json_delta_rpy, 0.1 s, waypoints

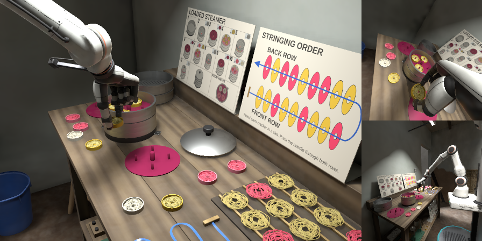R 564 -56 146, 0 -1 -100, 81 58 -1, 31, tips 22 31 177, 22 102 178, 9 64 89, -15 61 79, -31 59 72. Base. Camera 97 -898 613, 59 67 -45, 75 -66 -1

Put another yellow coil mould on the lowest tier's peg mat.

{"arm": {"position": {"x": 47.3, "y": 25.9, "z": 11.2}, "rotation": {"roll": 0.3, "pitch": -0.5, "yaw": 2.0}, "grip": 0.11, "thumb": {"thumb_x": 0.7, "thumb_y": 11.8, "thumb_z": -2.2}, "index": {"index_x": 1.4, "index_y": -11.9, "index_z": -1.9}, "middle": {"middle_x": 0.1, "middle_y": -0.8, "middle_z": 0.6}, "ring": {"ring_x": -0.4, "ring_y": 0.6, "ring_z": -0.5}, "little": {"little_x": 1.0, "little_y": -0.7, "little_z": 0.0}}, "base": {"forward": -0.7, "left": -0.5, "turn_left": 0.0}}
